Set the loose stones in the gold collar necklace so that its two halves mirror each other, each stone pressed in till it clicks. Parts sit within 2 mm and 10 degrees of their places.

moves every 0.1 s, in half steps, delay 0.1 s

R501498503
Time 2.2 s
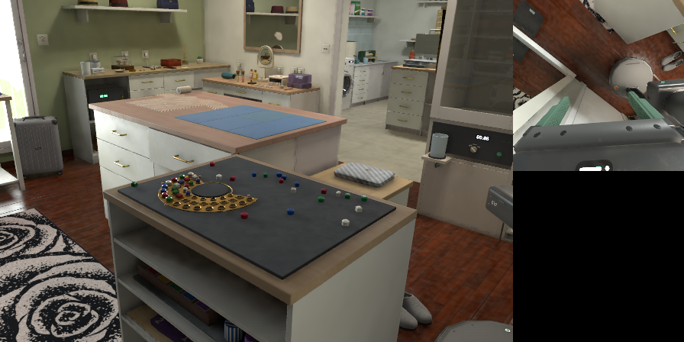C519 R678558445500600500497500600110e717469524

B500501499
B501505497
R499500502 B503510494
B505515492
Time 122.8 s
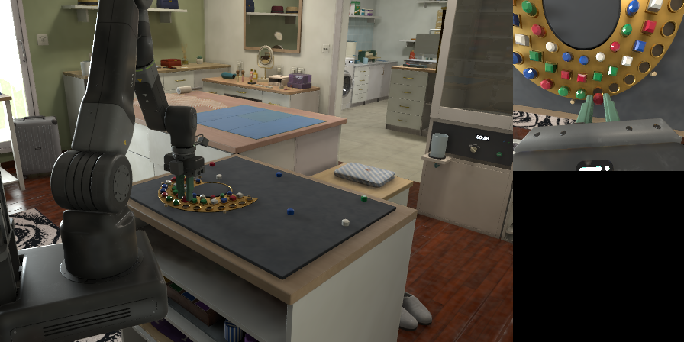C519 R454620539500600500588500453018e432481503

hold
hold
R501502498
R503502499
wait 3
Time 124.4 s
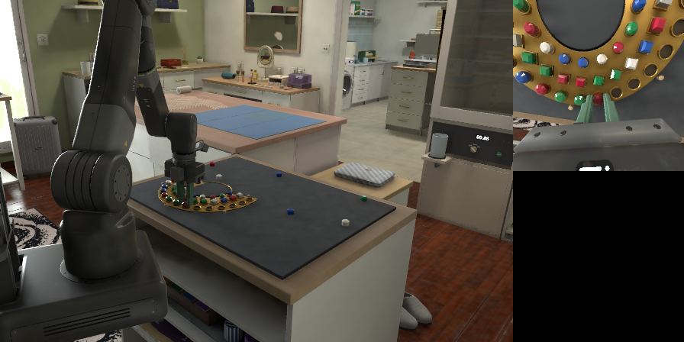C519 R454625540500600500588500453018e433484508

R499516497
hold
hold
R499508497
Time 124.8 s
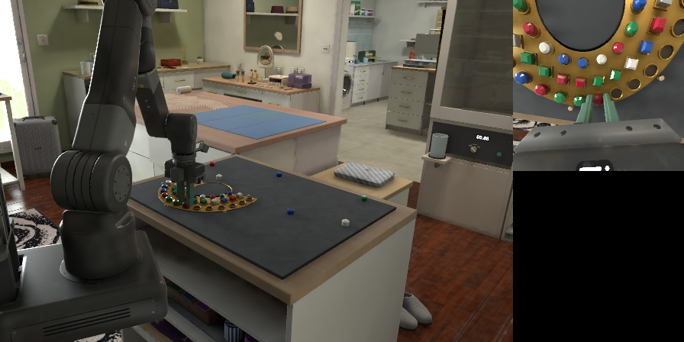C519 R454626540500600500588500453018e433484508

R499502497500500500510
R499502497500500500506
hold
hold
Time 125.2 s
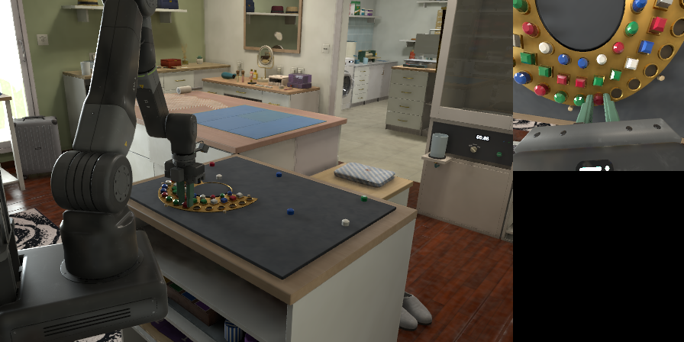C519 R453626540500600500588500453027e433484508

hold
hold
R501498498
R501482498
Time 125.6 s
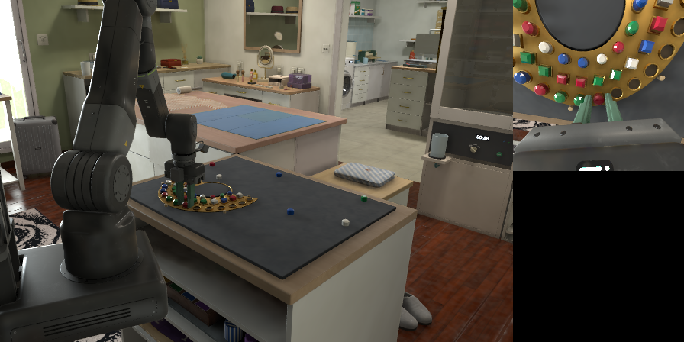C519 R453626540500600500588500453024e433484508

R504466498
R528468495
R555478492500500500509
R579486491
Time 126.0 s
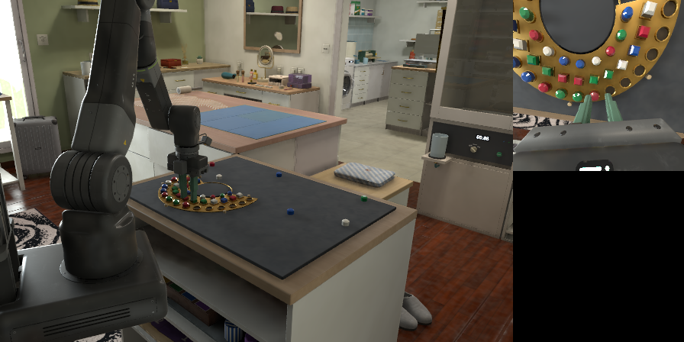C519 R458619540500600500588500453024e433481503

R594488490
R601490487
R602494486
R603498488
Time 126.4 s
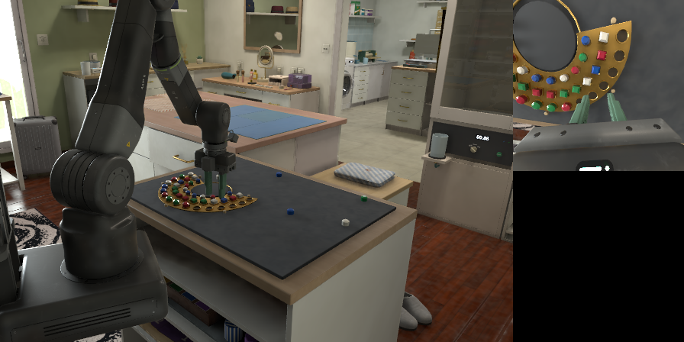C519 R478616538499600500588501453033e444481500

R603500488
R601504487
R601506487
R601510487
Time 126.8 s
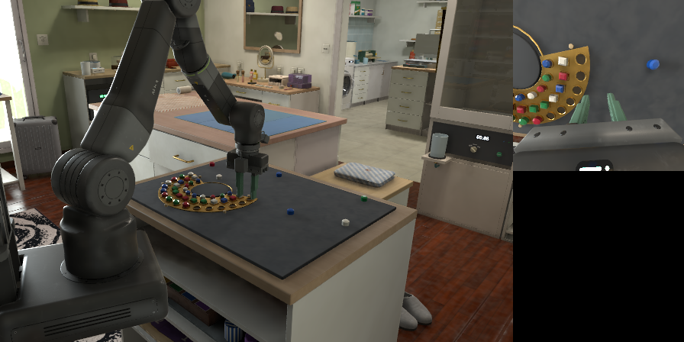C519 R501617535499600500588501453033e457485500

R598514488
R591516488
R583516489
R562516492
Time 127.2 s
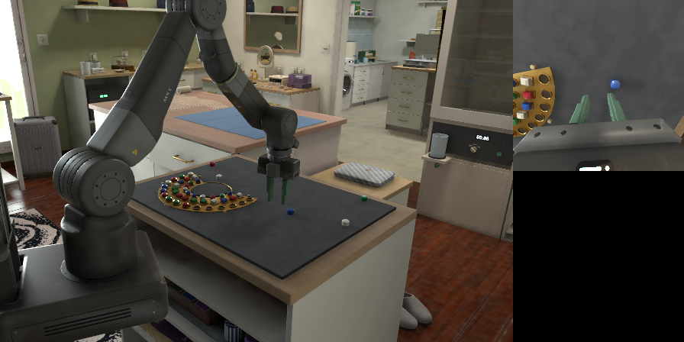C519 R525620533499600500588501453033e473493501

R541514494
R519508496
hold
hold
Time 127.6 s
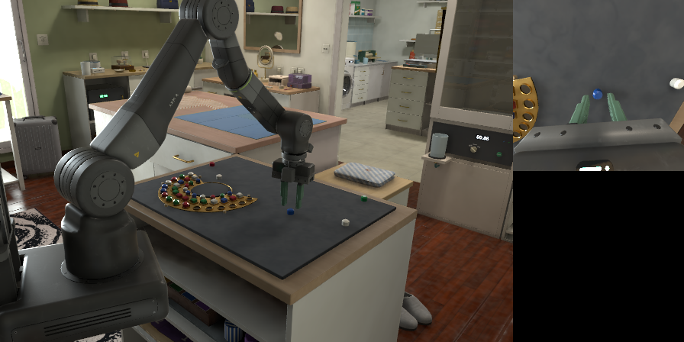C519 R530622532500600500588500453033e477496501

hold
hold
hold
R497500498
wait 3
R499514502
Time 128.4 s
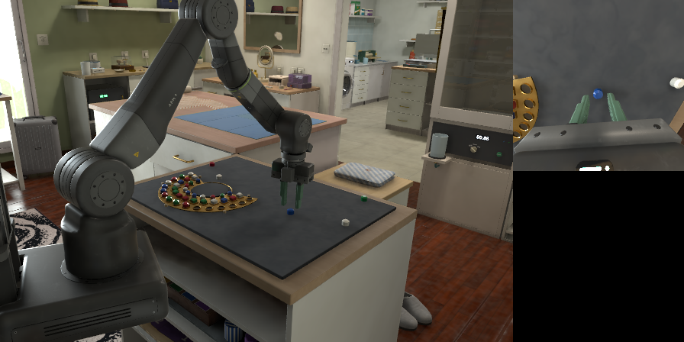C519 R530621532500600500588500453033e476495501

R499528502
R499526502
R498514499
hold
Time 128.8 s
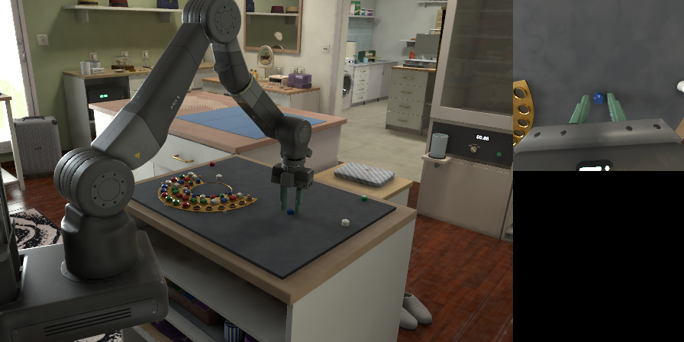C519 R530626533500600500588500453033e478498503

hold
R498500499500500500467
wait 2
R499502497
hold
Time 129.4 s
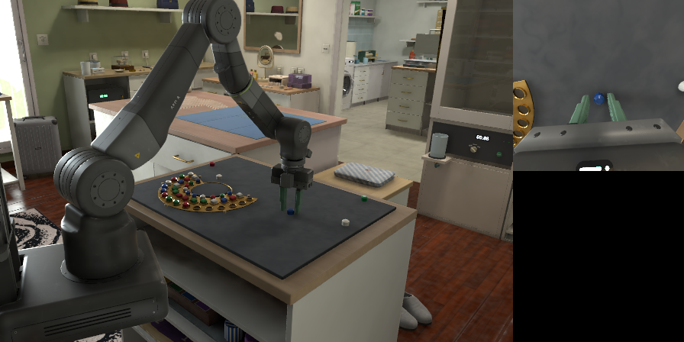C519 R530626533500600500588500453026e478498503

hold
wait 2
R499480497
R496460499
R471462499500498500500
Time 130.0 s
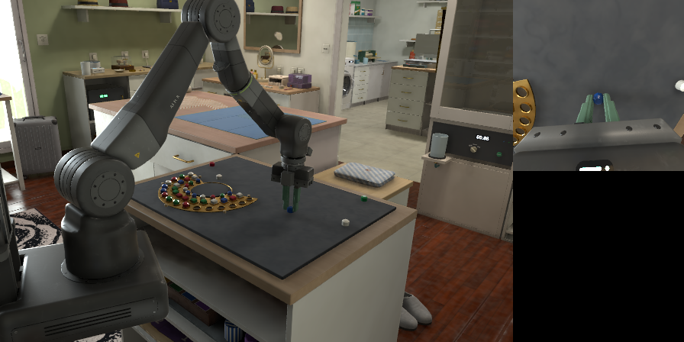C519 R530623533500600500588500453018e477497503

R443476502500496500500
R416482505500494500500
R399482505500492500500
R395486505500492500500
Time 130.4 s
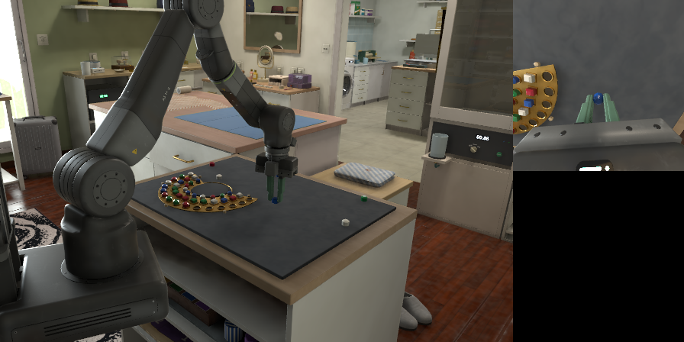C519 R516617534500600500590500456018e469490500

R395492505500494500500
R395498505502494501500
R393502504502492501500
R393506504499492502500
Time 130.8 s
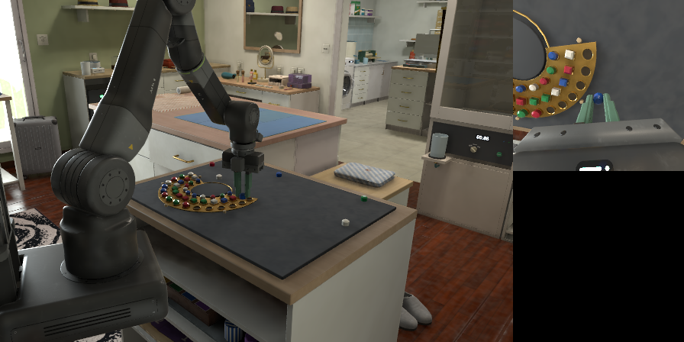C519 R490616535501600500593499462018e451482499

R395512505499494502500
R402516505502494501500
R413518503502494501500
R433516502501494503500
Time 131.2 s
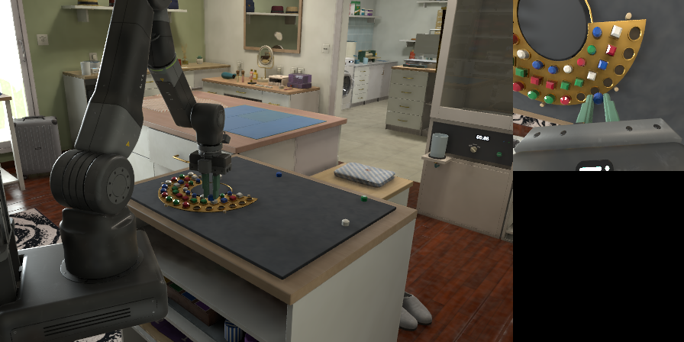C519 R468619537501600500594499467018e440481501

R457514502499494502500
R481508499
R494504498
hold
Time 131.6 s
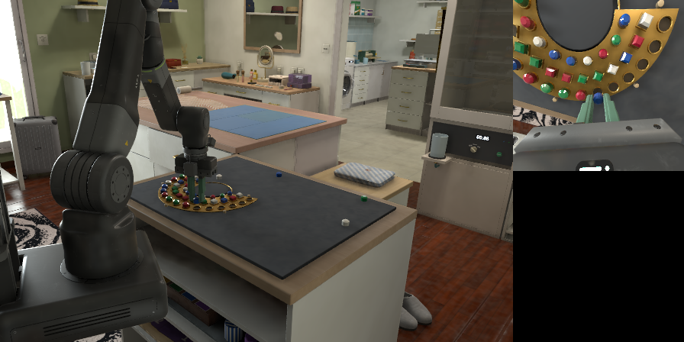C519 R462620537500600499595500469018e437481502

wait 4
R502502497
hold
hold
hold
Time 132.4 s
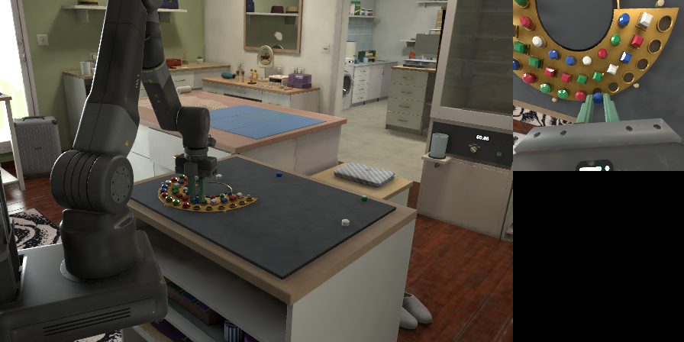C519 R462620537500600499595500469018e437481502

R499510502
R498518503
R498520503
R498518499
R499516497
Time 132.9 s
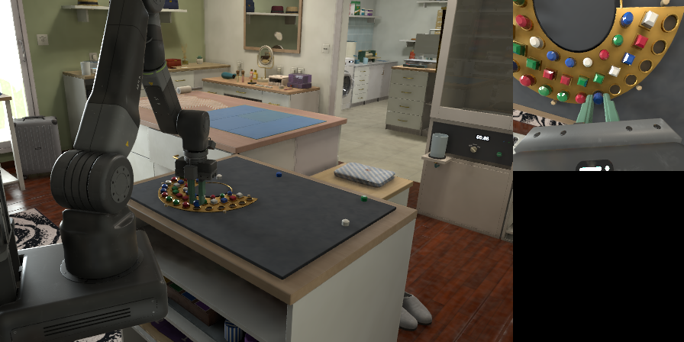C519 R462624538500600499595500469018e438483506

R499514497
R500514500
R500518500
hold
